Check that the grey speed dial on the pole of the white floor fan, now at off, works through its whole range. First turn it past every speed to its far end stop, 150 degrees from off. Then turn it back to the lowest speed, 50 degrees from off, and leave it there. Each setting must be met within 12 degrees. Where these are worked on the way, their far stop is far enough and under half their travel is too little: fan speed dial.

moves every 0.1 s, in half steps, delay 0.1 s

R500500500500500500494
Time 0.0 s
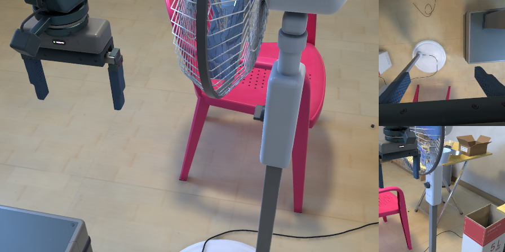C543 R455619394501600500403501524110e383525431

R506510508498500495500
R514526522495498485494
R524542540493496476500
R531554549492496469493
R537558551491496465500
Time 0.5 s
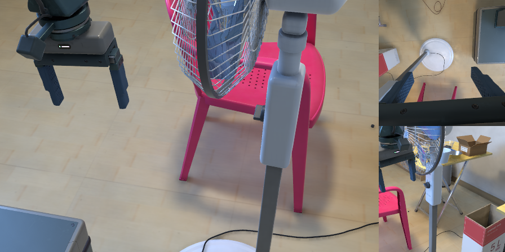C543 R459625400512599497403513522091e382524433

R541558553492496463494
R545554554492498461500
R547552553494498462493
R548548551494498462500
R550546550494500462494
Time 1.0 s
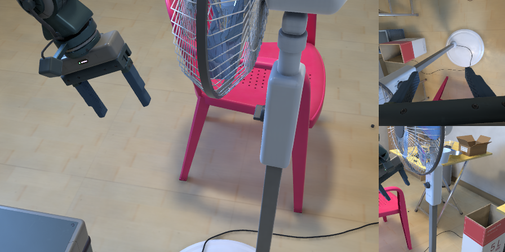C543 R470640413543590492412544518078e384524435

R553544548496500463500
R555540547498500463494
R557536543498502463500
R557534543499504461493
R557530541501504462500
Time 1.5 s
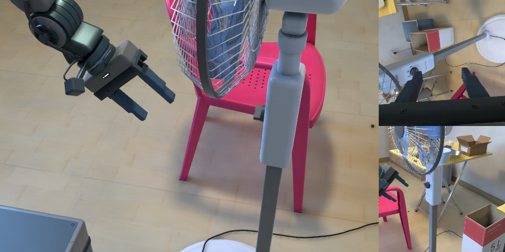C543 R483650425570571489431570518059e397531432

R557526537501506462494
R558522533501506462500
R556520533500506464493
R556516528500508464500
R552512527501510462494e567574502
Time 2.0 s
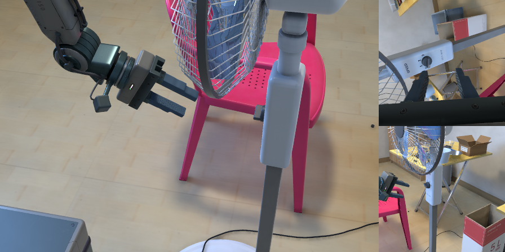C543 R498656434588545485458588522046e416546432

R551510524501510462500e563576503
R550508520500510464500e559576508
R546504519498510463500e554576515
R544504520498512463500e550578520
R535504515499512468500e540568518
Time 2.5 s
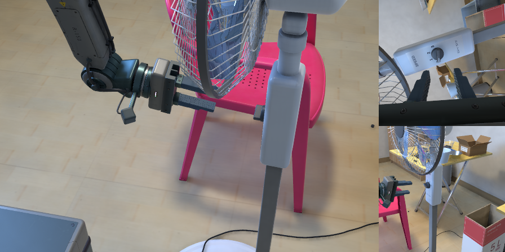C543 R510658440596515477491597525040e432564434

R528502512500510475500
R515500505499506485500
hold
R500498500
hold
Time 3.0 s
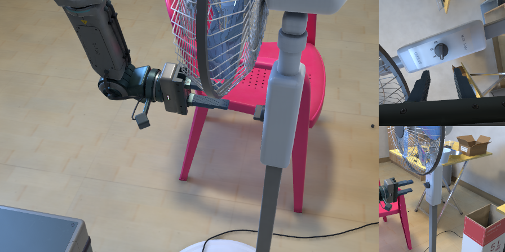C543 R515659442596500471507597524040e438576438

R502500501500500500495
R514504486
R534508463501500498495
R550510450e502520475
R554506455500500500494e502520475
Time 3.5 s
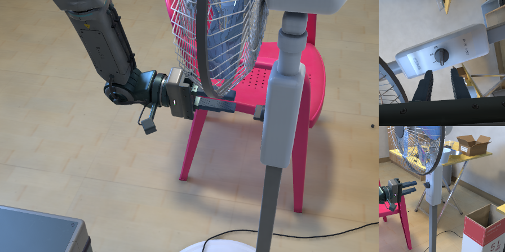C543 R520660437596500471508597525030e439577436

R547504470
R538500482
R527500490
hold
hold
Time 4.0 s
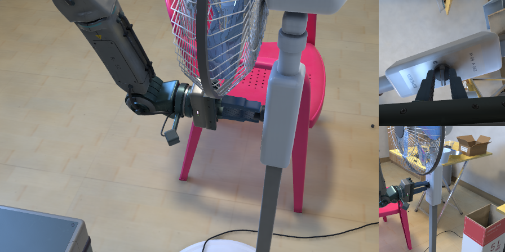C543 R530660431596500471508597524024e440581433

R499500502502500501476
hold
hold
hold
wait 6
R500498500531500490500
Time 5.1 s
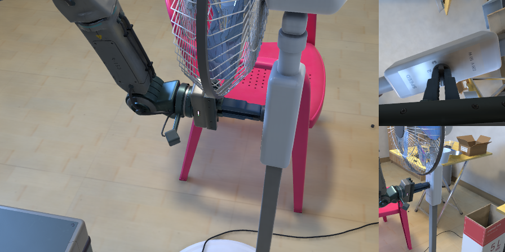C543 R530661431596500471508596525008e440581433

R500498500565502478500e491512452
R500498500591502471500
R499498502602500468500e484526426
R499498502607500466500
R499498502609500466500e477542420
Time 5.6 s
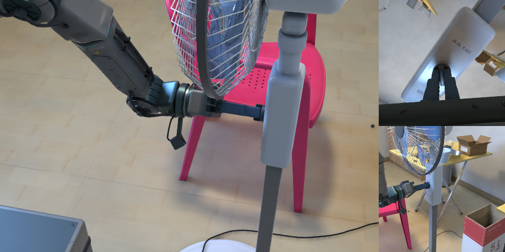C543 R530661431595500470525556579008e438586422

R499498502609500466500
R499498502609498466500e472554424
R499498502607498466500
R499498504607498466500e468572434
R499498504607498466500
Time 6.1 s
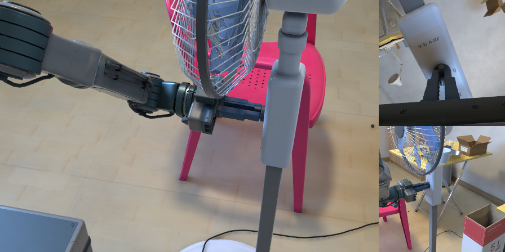C543 R530660431595500469528460587008e432599403

R499498504607498466500
R499498504598498469500e465580456
R499498504581498474500
R499498504550500484500
hold
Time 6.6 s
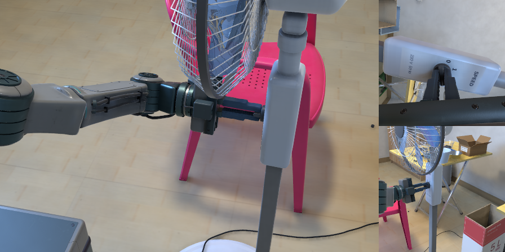C543 R530660431595501470509404526008e424618390

hold
hold
hold
hold
hold
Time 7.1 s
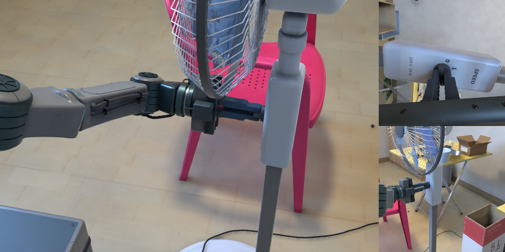C543 R530660431595501470508403523008e423620390

hold
hold
hold
R499498504469498510500
R499500504433498523500
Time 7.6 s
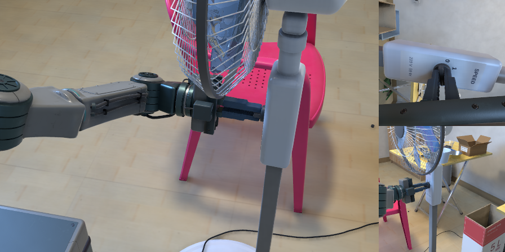C543 R530660431595501470508403524008e423620390

R499500504406498533500e535420540
R499500504394498535500
R499500504389498537500e533418556
R499500504389498537500
R499500502389498537500e528430565
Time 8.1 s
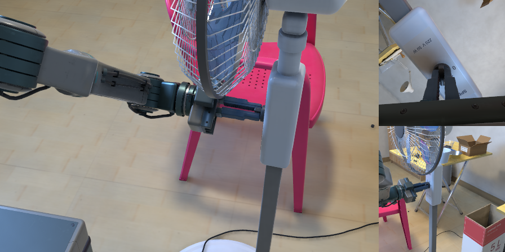C543 R530660431595501470528459587008e430602400

R497500501392498536500
R497500501406498533500
R498500499426498525500e514462550
R498500499456498516500
hold
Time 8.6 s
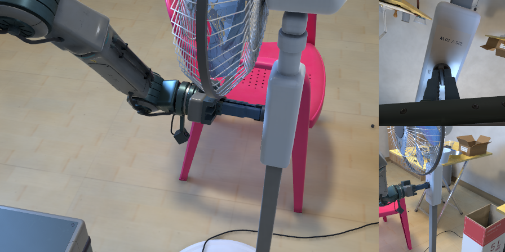C543 R530660431595501469528538588008e436588415

hold
hold
hold
hold
R497500501499498502517
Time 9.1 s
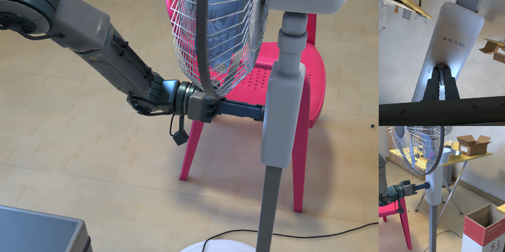C543 R530660431595501469528542587008e436588417

hold
hold
hold
R498500499500500500510
R479498505
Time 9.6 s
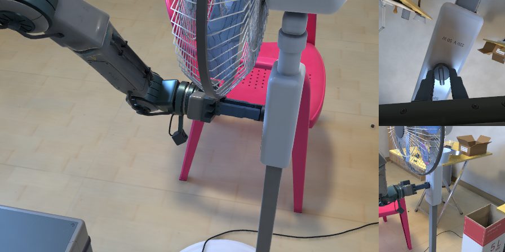C543 R530660432595502470527542587035e436587417

R454498516500500500510
R426498525e493486495
R406498531500500500505e492488493
R406498531e494488498
R420498527e499494504
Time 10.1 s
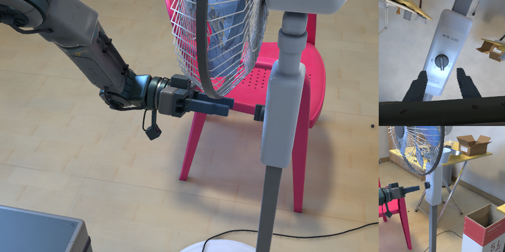C543 R514660437595502470526542587050e435584416

R452500517e501500503
R480500508
hold
hold
hold
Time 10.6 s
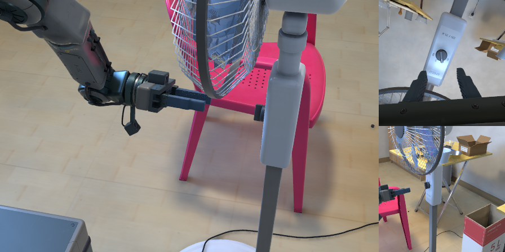C543 R505660440595502470526542587050e435583416

hold
hold
R500502500
hold
hold
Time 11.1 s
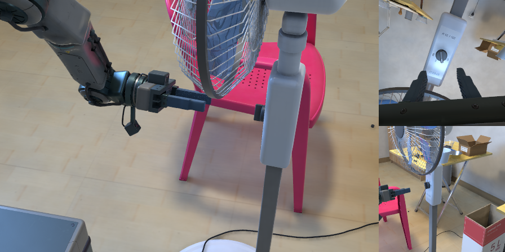C543 R505660440595502470526542587050e435583416

hold
hold
hold
hold
hold
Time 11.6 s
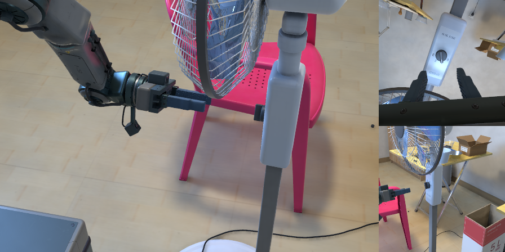C543 R505660440595502470526542587050e435583416

hold
hold
hold
hold
hold
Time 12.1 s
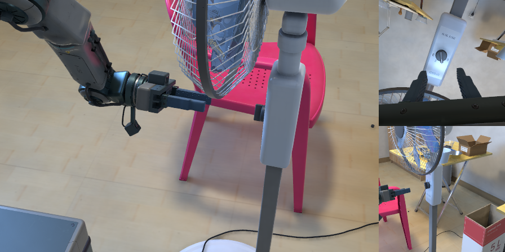C543 R505660440595502470526542587050e435583416

hold
hold
hold
hold
hold
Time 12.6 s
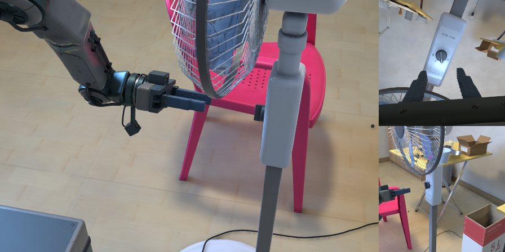C543 R505660440595502470526542587050e435583416

hold
hold
hold
hold
hold
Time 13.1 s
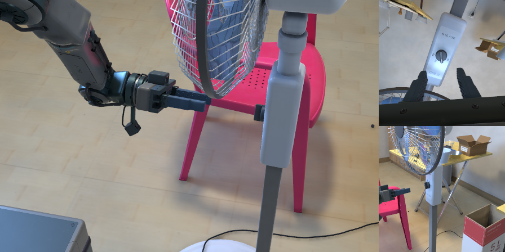C543 R505660440595502470526542587050e435583416

hold
hold
hold
hold
hold
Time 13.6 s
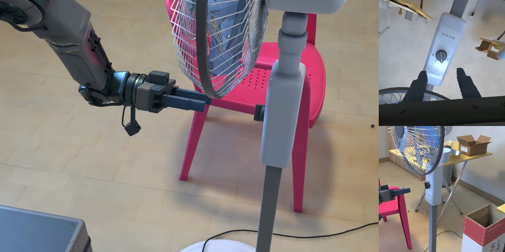C543 R505660440595502470526542587050e435583416

hold
hold
hold
hold
hold
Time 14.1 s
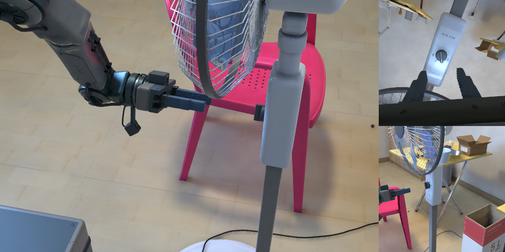C543 R505660440595502470526542587050e435583416

hold
hold
hold
hold
hold
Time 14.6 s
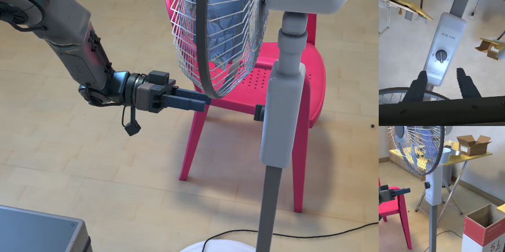C543 R505660440595502470526542587050e435583416

done
